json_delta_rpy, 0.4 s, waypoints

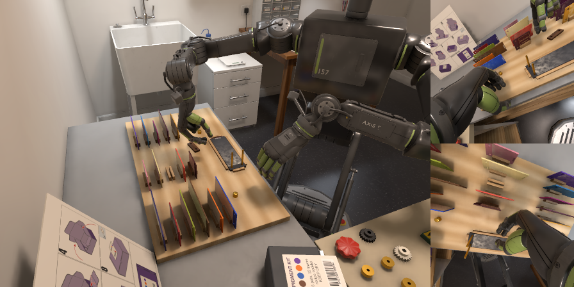R 413 -315 106, -32 67 -68, 31 -60 -74, 13, tips 15 33 124, 24 60 126, 7 61 125, -10 40 66, -22 39 60. L 429 -89 88, -9 -11 -99, -80 61 0, 35, tips 15 -22 125, 21 -71 125, 4 -72 126, -12 -73 122, -27 -75 109. Base. Camera 1046 66 618, -71 -39 -59, -48 88 0

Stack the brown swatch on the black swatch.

{"right": {"position": {"x": 117.5, "y": 62.0, "z": 7.7}, "rotation": {"roll": -17.4, "pitch": -20.6, "yaw": 10.7}, "grip": 0.14, "thumb": {"thumb_x": -0.4, "thumb_y": -0.5, "thumb_z": 0.5}, "index": {"index_x": 0.0, "index_y": -0.1, "index_z": 0.0}, "middle": {"middle_x": 0.0, "middle_y": -0.1, "middle_z": 0.0}, "ring": {"ring_x": 0.0, "ring_y": 0.1, "ring_z": -0.2}, "little": {"little_x": 0.2, "little_y": 0.4, "little_z": -0.7}}, "left": {"position": {"x": 0.5, "y": 0.3, "z": -0.2}, "grip": 0.37, "thumb": {"thumb_x": 0.1, "thumb_y": 0.3, "thumb_z": 0.1}, "index": {"index_x": 0.0, "index_y": -0.3, "index_z": 0.4}, "middle": {"middle_x": 0.0, "middle_y": 0.1, "middle_z": 0.0}, "ring": {"ring_x": 0.0, "ring_y": -0.3, "ring_z": 0.0}, "little": {"little_x": 0.1, "little_y": 0.1, "little_z": 0.0}}, "base": {"forward": -0.1, "left": -0.1, "turn_left": 0.0}}
